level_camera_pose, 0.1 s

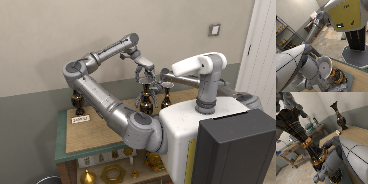R 34 670 1051, -7 37 -93, -100 0 7, 99, tips 9 -7 134, 26 109 135, 7 109 136, -11 43 71. L 32 511 1045, 1 100 0, -95 0 32, 62, tips 10 3 133, 16 -105 135, 7 -47 80, -11 -44 71. Base. Camera 1593, -1 48 88, 100 3 0
R509667513493537407400500507099t500500500i500500500m500500500r500500500 L508628511501600500405500532062t500500500i500500500m500500500r500500500 B500500500

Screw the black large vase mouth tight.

R509666515493537407400500507100t500501500 L508625511501600500405500532062
